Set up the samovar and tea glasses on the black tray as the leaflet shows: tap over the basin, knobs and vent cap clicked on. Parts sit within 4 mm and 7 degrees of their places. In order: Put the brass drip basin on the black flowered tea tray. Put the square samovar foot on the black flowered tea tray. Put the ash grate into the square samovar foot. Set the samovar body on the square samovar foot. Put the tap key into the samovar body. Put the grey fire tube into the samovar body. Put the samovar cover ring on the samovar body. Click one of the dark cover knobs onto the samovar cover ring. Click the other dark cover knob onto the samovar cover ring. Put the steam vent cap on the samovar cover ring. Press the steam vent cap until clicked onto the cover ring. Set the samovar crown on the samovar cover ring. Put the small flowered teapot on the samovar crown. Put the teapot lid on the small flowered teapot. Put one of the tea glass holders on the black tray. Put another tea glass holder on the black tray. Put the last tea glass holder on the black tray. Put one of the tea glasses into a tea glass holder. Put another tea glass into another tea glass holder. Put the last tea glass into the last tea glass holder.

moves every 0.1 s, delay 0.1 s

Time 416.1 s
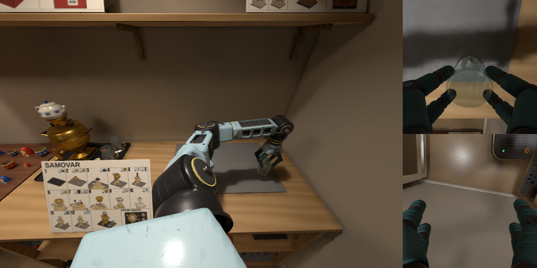C536 R594561124500600500479500598112t519434631i519566631m481566631r481434631e519516112 L579626365501600501600499503039t519527630i519472631m481473631r481527630e506575349 E578536

L437489523
L437490524
L437490525
L436490525
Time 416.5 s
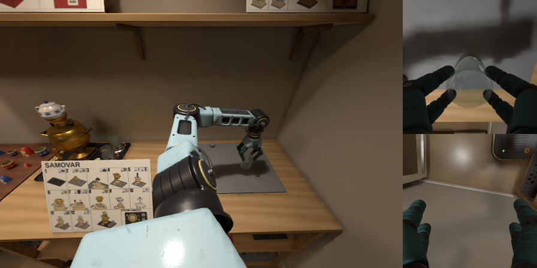C536 R595561124500600500479500598112t519434631i519566631m481566631r481434631e520516112 L558623373501600501600499503039t519527630i519472631m481473631r481527630e486558352 E578536

L436490525
L436491525
L436491525
L436492524
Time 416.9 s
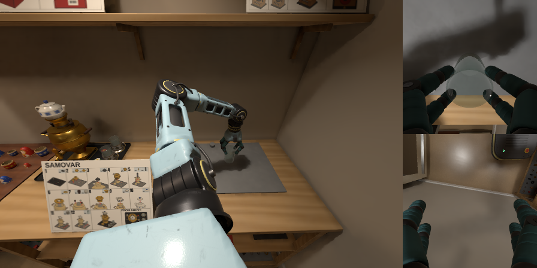C536 R595561124500600500479500598112t519434631i519566631m481566631r481434631e520516113 L537621381501600501600499503039t519527630i519472631m481473631r481527630e475538348 E578536

L435493522500500501500
L434495520e475485483
L434496518
L434497516
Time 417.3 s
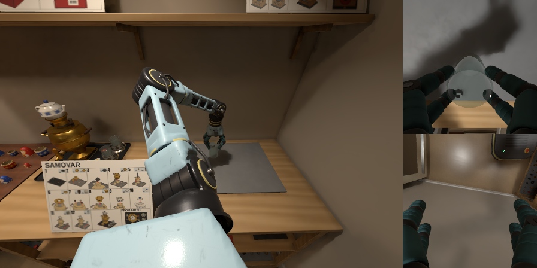C536 R595561124500600500479500598112t519434631i519566631m481566631r481434631e520516113 L517619388500600501600499503039t519527630i519472631m481473631r481527630e467529342 E578536

L434499514
L436500512
L444504511
L455507508
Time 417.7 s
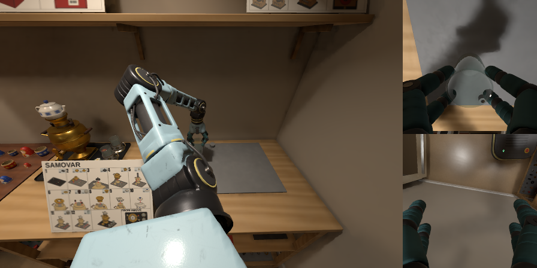C536 R595561124500600500479500598112t519434631i519566631m481566631r481434631e520516113 L495619394501600501600499503039t519527630i519472631m481473631r481527630e459527336 E578536

L471506505
hold
hold
L499499500
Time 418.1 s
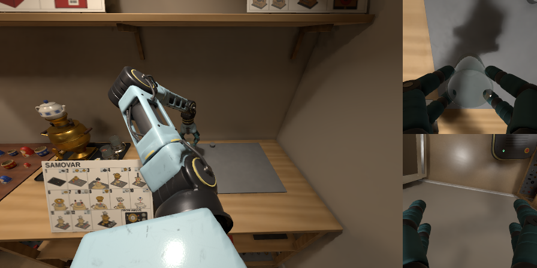C536 R595561124500600500479500598112t519434631i519566631m481566631r481434631e520516112 L483621396500600500600500503039t519527630i519472631m481473631r481527630e456528335 E578536

hold
Li501523493m501521493r501479494
B497500504
B489501516
Lt499487497i501523493m501521493r501480494 B479502533
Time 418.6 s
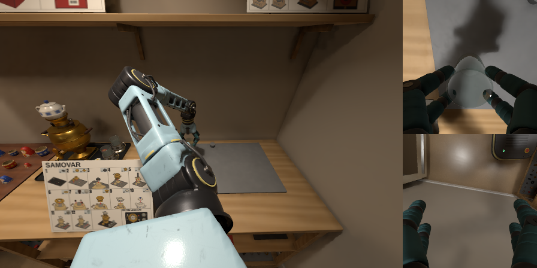C536 R595561124500600500479500598112t519434631i519566631m481566631r481434631e520516112 L483621396500600501600500503039t519527630i519472631m481473630r481527630e456528335 E578536

Li501523493m501521493r501480494 B469503548
Li501523493m501521493r501480494 B462503559
Li501523493m501521493r501480494 B458502565
Li501523492m501521493r501480494 B458502565
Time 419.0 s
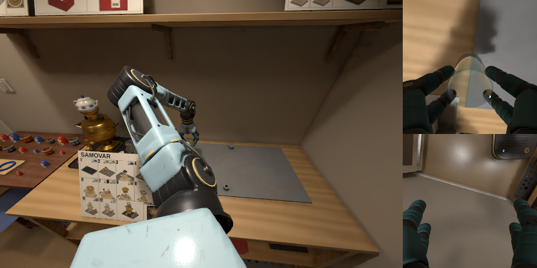C536 R594561124500600500479500598112t519434631i519566631m481566631r481434631e518516112 L482621396500600501600500503039t519527630i519472631m481473630r481527630e455528334 E578536

Li501523492m501521493r501480494 B462502559
Li501523492m501521493r501480494 B469502548
Li501522493m501521494r501479494 B479502534
Li501522493m501521494r501479494 B490501517
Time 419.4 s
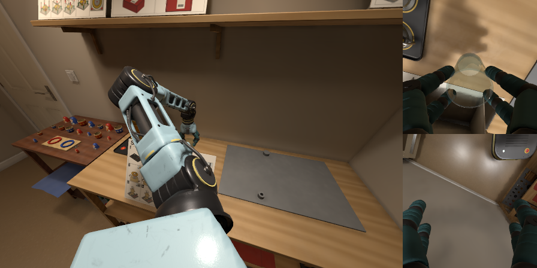C536 R595561123500600500479500598112t519434631i519566631m481566631r481434631e522516113 L484621396500600501600500503039t519528630i519472630m481473630r481527630e454528334 E578536

Li501522493m501521494r501479494
Li501522493m501521494r501479494
Li501522493m501521494r501479494
Li501522493m501521494r501479494
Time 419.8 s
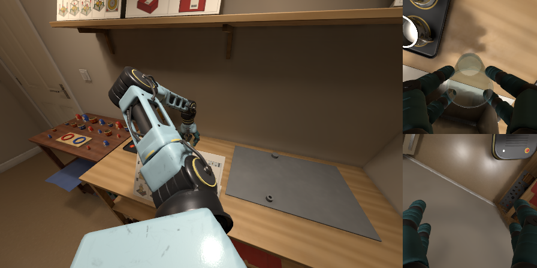C536 R595561124500600500479500598112t519434631i519566631m481566631r481434631e520516112 L483621396500600501600500503039t519528630i519472630m481473631r481527630e456528335 E578536

Li501522493m501521494r501479494
Li501522493m501521494r501479494
Li501522493m501521494r501479494
Li501522493m501521494r501479494
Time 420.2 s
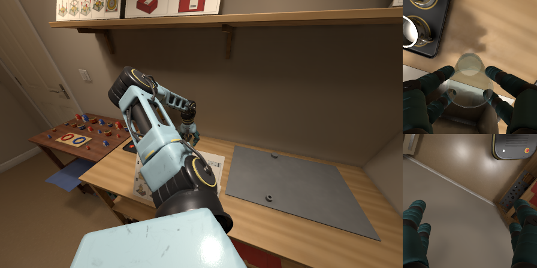C536 R595561124500600500479500598112t519434631i519566631m481566631r481434631e520516113 L483621396500600501600500503039t519528630i519472630m481473631r481527630e457528335 E578536

Li501522493m501521494r501479494
Li501522493m501521494r501479494
Li501522493m501521494r501479494
Li501522493m501521494r501479494
